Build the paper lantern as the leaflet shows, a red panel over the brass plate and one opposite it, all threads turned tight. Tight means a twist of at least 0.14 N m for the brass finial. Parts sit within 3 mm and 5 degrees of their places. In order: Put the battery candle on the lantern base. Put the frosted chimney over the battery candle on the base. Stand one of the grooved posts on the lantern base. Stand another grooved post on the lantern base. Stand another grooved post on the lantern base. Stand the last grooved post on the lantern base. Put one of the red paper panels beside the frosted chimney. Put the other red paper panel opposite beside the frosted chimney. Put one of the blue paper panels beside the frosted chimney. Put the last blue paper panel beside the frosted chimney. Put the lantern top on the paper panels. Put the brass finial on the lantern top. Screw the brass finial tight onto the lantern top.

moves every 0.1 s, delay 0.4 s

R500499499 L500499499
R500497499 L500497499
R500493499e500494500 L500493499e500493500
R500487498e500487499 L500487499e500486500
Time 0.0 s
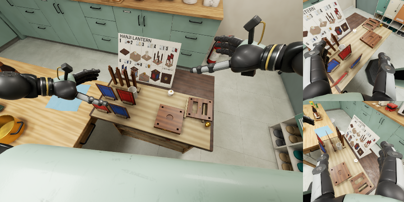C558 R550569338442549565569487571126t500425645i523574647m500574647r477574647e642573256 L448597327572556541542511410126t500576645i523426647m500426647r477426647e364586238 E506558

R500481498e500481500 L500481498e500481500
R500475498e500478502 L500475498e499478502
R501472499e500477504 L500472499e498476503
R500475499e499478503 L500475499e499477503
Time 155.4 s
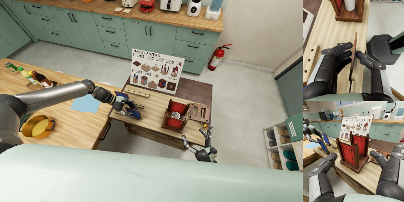C558 R557662296468515594595500532085t500448645i523600631m500550647r477600631e632599225 L470678344568573494478513403008t500514644i523489646m500489646r477490647e382586296 E506558

Lt500489495i500505497m500504498r500507497
Lt500481490i500508496m500507496r500510495
L500499499t500480489i500509496m500508496r500511495
L500494499t500480490i500510496m500509496r500512495
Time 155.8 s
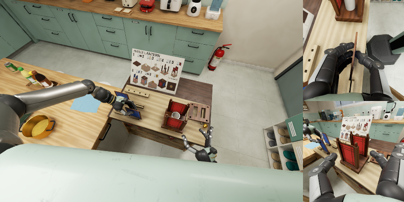C558 R557662296468515594595500532085t500448645i523600631m500550647r477600631e632599225 L470678344568573494478513403002t500512645i523493647m500493647r477493647e382586296 E506558

L500488499t500481490
L500480499
L500473499i500511495
L501468500
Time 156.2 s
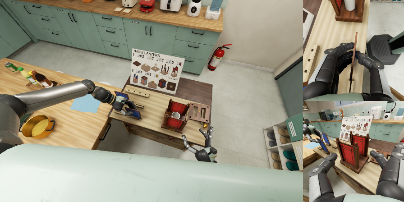C558 R557662296468515594595500532085t500448645i523600631m500550647r477600631e632599225 L470678344568573494478513403000t500511644i523494646m500494646r477494646e382586296 E506558

L503468503501499499500e493485500
L512471508504498500500
L522476514508496500500
R500500499 L534481522512494500500
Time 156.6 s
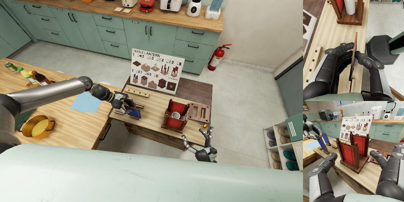C558 R557662296468515594595500532085t500448645i523600631m500550647r477600631e632599225 L470670344568573494478513403000t500510644i523494646m500494646r477495647e379582295 E506558

L543484528514491500500
L547484529515489499500
L548481530515487498500
L546477526514485497500
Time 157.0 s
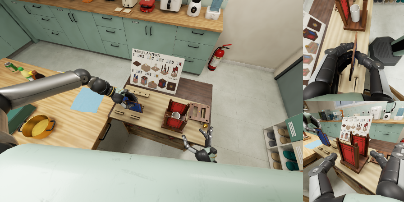C558 R557662296468515594595500532085t500448645i523600631m500550647r477600631e632599225 L475658348568573501481519404000t500510644i523494646m500494646r477495647e378578296 E506558

L546473524514483496500e525515514
L543470520512481494500e526515513
L542466517511479493500
L539463512508476491500
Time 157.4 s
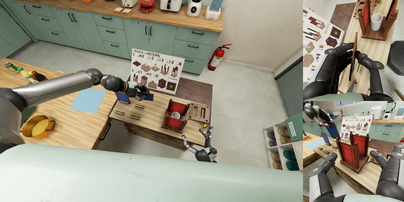C558 R557662296468515594595500532085t500448645i523600631m500550647r477600631e632599225 L494651362567570526496539408000t500510644i523494646m500494646r477495647e385584301 E506558

L534462506505475489500
L529464497501473488500e538519509
L522468490498471488500
L517474480494470487500
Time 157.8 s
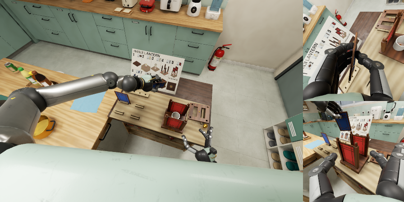C558 R557662296468515594595500532085t500448645i523600631m500550647r477600631e632599225 L513638372560558555524553419000t500510644i523494646m500494646r477495647e396591307 E506558

L512481471490471487500
L508489463486473489500
L505496456483475490500
L502503453482478491500
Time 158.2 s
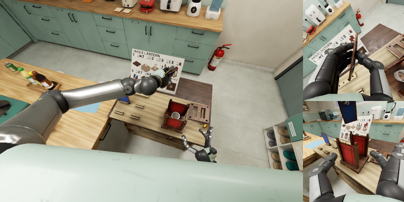C558 R557662296468515594595500532085t500448645i523600631m500550647r477600631e631600224 L525623373543548577561547437000t500510644i523494646m500494646r477495647e412599311 E506558

L501509455483481493500
L500515464486486495500
L500518477491492497500
L499517488495496498500
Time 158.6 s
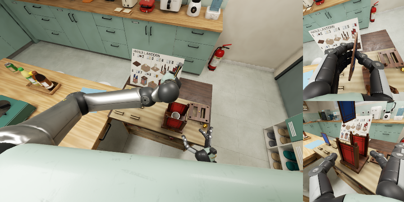C558 R557662296468515594595500532085t500448645i523600631m500550647r477600631e631600225 L529618358520559579589523460000t500510644i523494646m500494646r477495647e430605312 E506558

L498513496
L498507499
hold
hold
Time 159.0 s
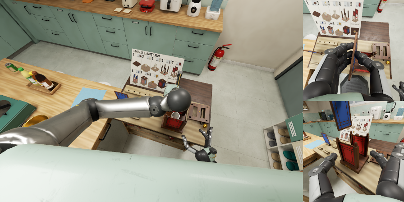C558 R557662296468515594595500532085t500448645i523600631m500550647r477600631e631600225 L529624343510572568597508476000t500510644i523494646m500494646r477495647e438611308 E506558

hold
hold
hold
L498499499
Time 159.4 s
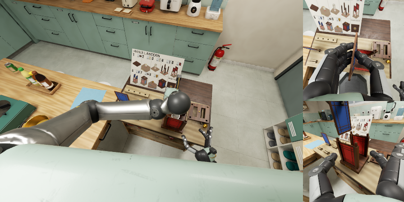C558 R557662296468515594595500532085t500448645i523600631m500550647r477600631e631600225 L529628342510574567597507478000t500510644i523494646m500494646r477495647e438612307 E506558

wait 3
L497503499500499502500
L496507499500498503500
L496508499
L497508500500499501500
L498508499
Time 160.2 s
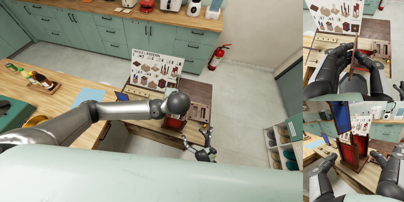C558 R557662296468515594595500532085t500448645i523600631m500550647r477600631e631600225 L529628342510574567597507478000t500510644i523494646m500494646r477495647e438612307 E506558

L499506499
L499503499
hold
hold
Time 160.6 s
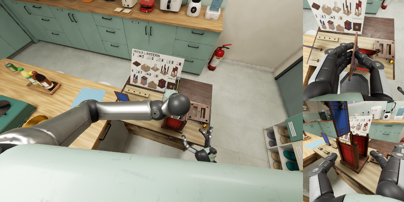C558 R557662296468515594595500532085t500448645i523600631m500550647r477600631e631600225 L528632342506574567597510480000t500510644i523494646m500494646r477495647e438611308 E506558

hold
hold
L499500499
L499502498
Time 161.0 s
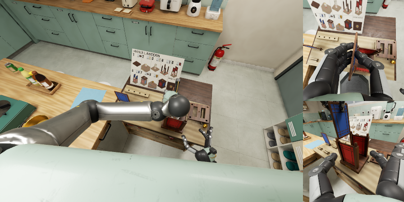C558 R557662296468515594595500532085t500448645i523600631m500550647r477600631e631600225 L528634342506574567597511480000t500510644i523494646m500494646r477495647e438611308 E506558

L499502498
L499502499
L499502499
L499503499
L499504499
L499499499
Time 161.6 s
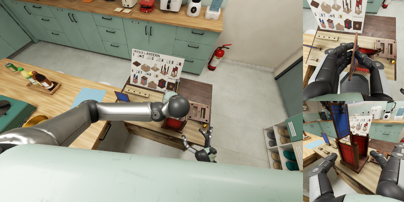C558 R557662296468515594595500532085t500448645i523600631m500550647r477600631e631600225 L528634342506574567597511480000t500510644i523494646m500494646r477495647e437611307 E506558

hold
hold
L498499499
hold
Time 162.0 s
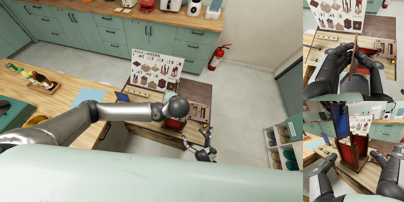C558 R557662296468515594595500532085t500448645i523600631m500550647r477600631e631600225 L529635342506574567597510480000t500510644i523494646m500494646r477495647e437612307 E506558

hold
L499494499
L499489499t500482491i500512494m500508497r500512494
L499493499501501499500
L499499499
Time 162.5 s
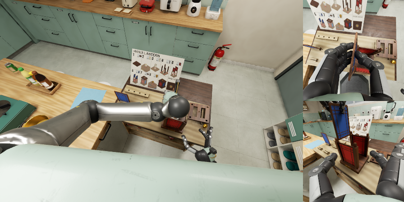C558 R557662296468515594595500532085t500448645i523600631m500550647r477600631e631600225 L528635342506574567597511480000t500510644i523494646m500494646r477495647e437612307 E506558

L499501499500500500500
hold
L499499499
hold
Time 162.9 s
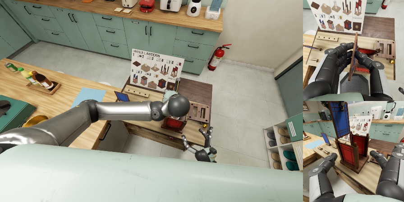C558 R557662296468515594595500532085t500448645i523600631m500550647r477600631e631600225 L528633342507574567597510479000t500510644i523494646m500494646r477494647e437611308 E506558

hold
L498500499502500500500
L497502499504500500500
hold
hold
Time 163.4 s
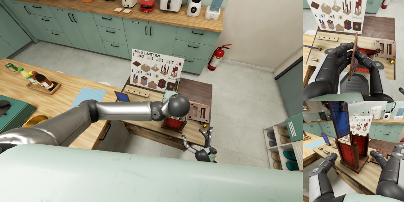C558 R557662296468515594595500532085t500448645i523600631m500550647r477600631e631600225 L528633342506574567597510479000t500510644i523494646m500494646r477494647e437611308 E506558

hold
hold
L500499499499500499500
hold
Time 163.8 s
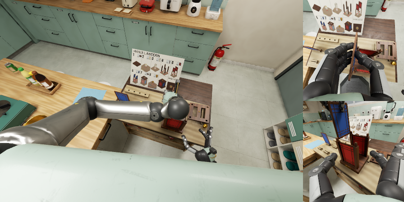C558 R557662296468515594595500532085t500448645i523600631m500550647r477600631e631600225 L528634342506571570597511480000t500510644i523494646m500494646r477494647e436609310 E506558

hold
hold
L498500499
L498501500500499500500
hold
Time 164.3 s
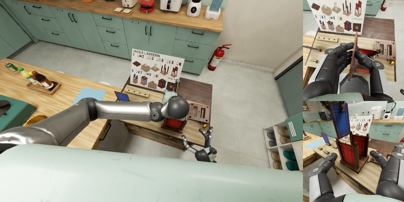C558 R557662296468515594595500532085t500448645i523600631m500550647r477600631e631600225 L528634342507572569597510480000t500510644i523494646m500494646r477494647e436610309 E506558

L499501500
L499501500
L499502500
L498502499
L498502499
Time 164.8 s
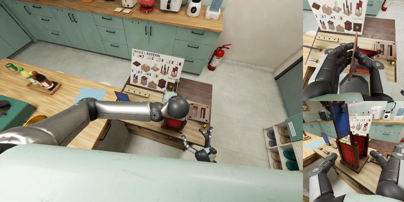C558 R557662296468515594595500532085t500448645i523600631m500550647r477600631e631600225 L528634342506572569598510480000t500510644i523494646m500494646r477494647e437610309 E506558

L499503499
L499504499
L499504499
L499504499
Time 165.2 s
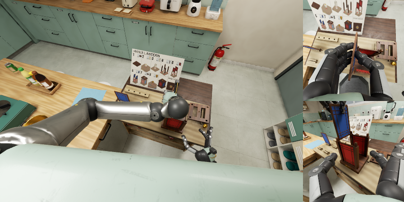C558 R557662296468515594595500532085t500448645i523600631m500550647r477600631e631600225 L528635342506572569598510480000t500510644i523494646m500494646r477495647e436610309 E506558

hold
L498500499
hold
hold
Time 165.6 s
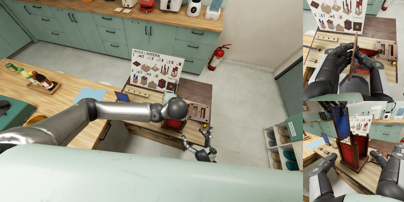C558 R557662296468515594595500532085t500448645i523600631m500550647r477600631e631600225 L528637343506572569598510480000t500510644i523494646m500494646r477495647e436610309 E506558

hold
L498503499
L498507499
L498510499
L498512499
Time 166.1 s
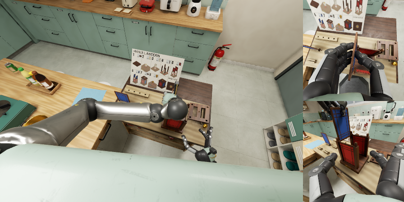C558 R557662296468515594595500532085t500448645i523600631m500550647r477600631e631600225 L528638343506572569598510480000t500510644i523494646m500494646r477495647e436610309 E506558

L500515499
L502518498
L503523497500501500500
L501525498
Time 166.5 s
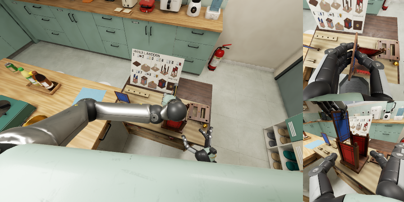C558 R557662296468515594595500532085t500448645i523600631m500550647r477600631e631600225 L528641343506572569598510480000t500510644i523494646m500494646r477495647e435610309 E506558

L499525498
L497521499
L497512499
hold
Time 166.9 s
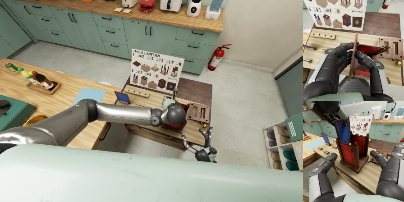C558 R557662296468515594595500532085t500448645i523600631m500550647r477600631e631600225 L529650342506572569597511480000t500510644i523494646m500494646r477494647e435611308 E506558

hold
hold
L499502500
L500507501500499501500
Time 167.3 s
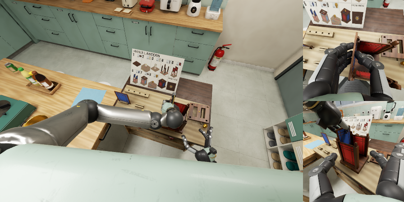C558 R557662296468515594595500532085t500448645i523600631m500550647r477600631e631600225 L528658342507572569597510480000t500510644i523494646m500494646r477495647e435611307 E506558

L500518500
L499525499e508505496
L498524499
L499517499r500513493
L499511499
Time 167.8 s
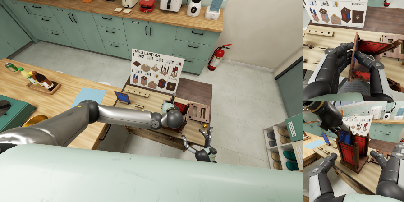C558 R557662296468515594595500532085t500448645i523600631m500550647r477600631e631600225 L529661343505572569597511481000t500510644i523494646m500494646r477495647e436612307 E506558

L499507499
L499503499
hold
hold
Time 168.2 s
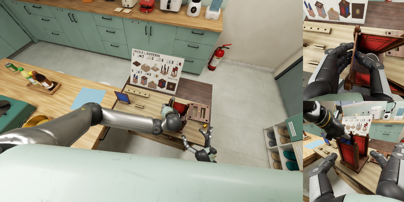C558 R557662296468515594595500532085t500448645i523600631m500550647r477600631e631599225 L529670343505572569597511481000t500510644i523494646m500494646r477495647e438614305 E506558

hold
Lt500491496i500506497m500504498r500507497
Lt500499500i500501500m500501500r500501500
Lt500501500i500499500m500499500r500499500
R499498499 L499498499
R499491499 L499493499t500500499i500499499m500499499r500499499
R499483499 L499486499t500501499m500499499r500499499
R499474499 L499476499t500505500i500495500m500494500r500495500
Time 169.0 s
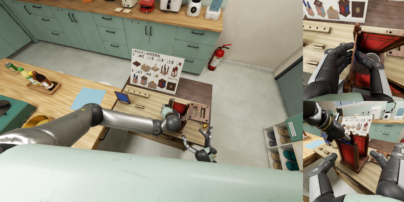C558 R557662296468515594595500532085t500448645i523600631m500550647r477600631e631599225 L529672343505572569597511481000t500512644i523493647m500493646r477494647e438614305 E506558

R499468498 L499467500t500510500i500490500m500490500r500489500
R498471498 L499460500m500491501
R498479499 L499459499t500505500r500493500
R499489499 L499464500t500501500
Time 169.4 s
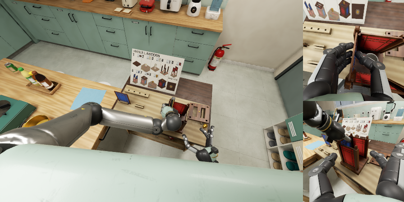C558 R557657296468516594595500532085t500448645i523600631m500550647r477600631e633597225 L529668343505572569597511481003t500513644i523492646m500492646r477492646e438613306 E506558

R500496499 L499476499
L499487499t500499501
L499495499
hold
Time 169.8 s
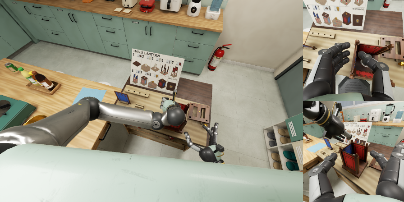C558 R557646296468516593595500532085t500448645i523600631m500550647r477600631e637591224 L529651343506572569597511480020t500521644i523483646m500483647r477482646e437609310 E506558

hold
hold
hold
R498500499
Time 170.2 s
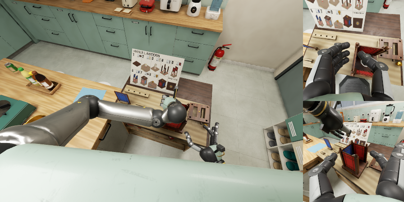C558 R557646296468516593595500532085t500448645i523600631m500550647r477600631e637590224 L528646343505572569597511481020t500520645i523482646m500483647r477482647e437608311 E506558

hold
R498499499 L499499499
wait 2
B500500499
B497502493
B492506482
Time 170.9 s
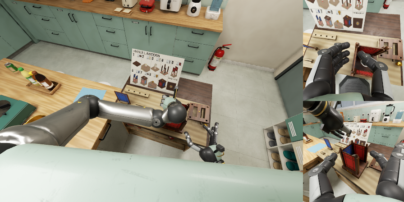C558 R557646296468516593595500532085t500448645i523600631m500550647r477600631e637590224 L528646343505572569597511481020t500520645i523482646m500483647r477482647e437608311 E506558

B486510469
B480514457
B476518446
B472522437
B470523432
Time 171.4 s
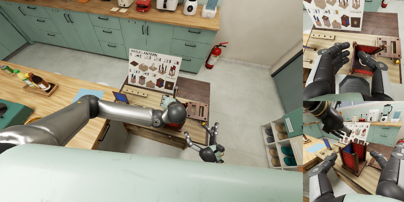C558 R556646296468516593595500532085t500448645i523600631m500550647r477600631e637590225 L528647342505572569597511481020t500520645i523482646m500483647r477482647e436608309 E506558

B468525427
B467526424
B468525426
B469524427
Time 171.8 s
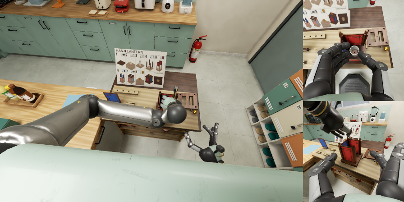C558 R556646296468515593595500532085t500448645i523600631m500550647r477600631e637590229 L528646343505572569597511481020t500520645i523482646m500483647r477482647e436607311 E506558

B472522435
B475519443
B479516452
B484512463
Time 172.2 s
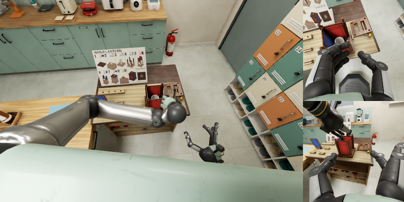C558 R556646296468515593595500532085t500448645i523600631m500550647r477600631e638590230 L528646343505572569597511481020t500520645i523482646m500483647r477482647e436608311 E506558

B489508475
B495503488
hold
hold
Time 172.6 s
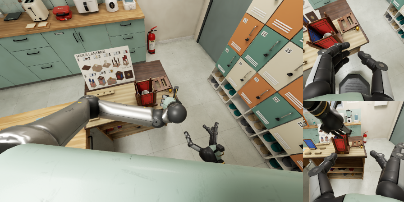C558 R557646297468515594595500532085t500448645i523600631m500550647r477600631e638590228 L529646343505572569597511481020t500520645i523482646m500483647r477482647e437608312 E506558

hold
hold
hold
hold
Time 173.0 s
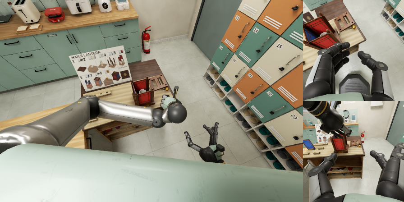C558 R557646297468515594595500532085t500448645i523600631m500550647r477600631e637590224 L529646343505572569597511481020t500520645i523482646m500483647r477482647e438608311 E506558

hold
hold
R492499505501498500500 L494501508501502501500
R483499512501496500500 L488504518502504502500
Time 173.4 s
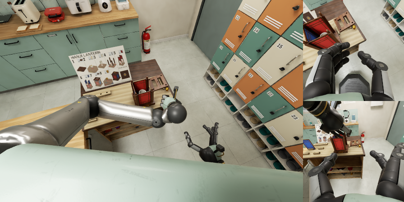C558 R557646296468515594595500532085t500448645i523600631m500550647r477600631e637590224 L528646343505572569597511481020t500520645i523482646m500483647r477482647e437608311 E506558

R471499522502494501500 L480507531504506504500
R461499531502491501500 L473510542506509506500
R457502538502490500500 L466510546506511507500
R458504542501491499500 L461508546505512508500
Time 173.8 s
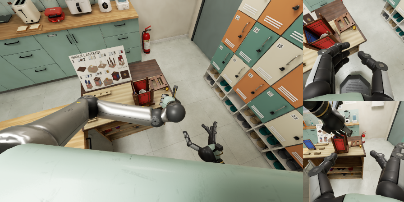C558 R554646298466515593594500534085t500448645i523600631m500550647r477600631e636591225 L527647345506572570597513479020t500520645i523482646m500483647r477482647e436608311 E506558

R459507545501491499500e483522534 L455504543504513508500e464515469
R462511545500492499500e481521537 L450501538503513508500e466513466
R465515546499493499500 L446501532501513508500e470511466
R468517547498494498500 L443503526500513508500e473507470
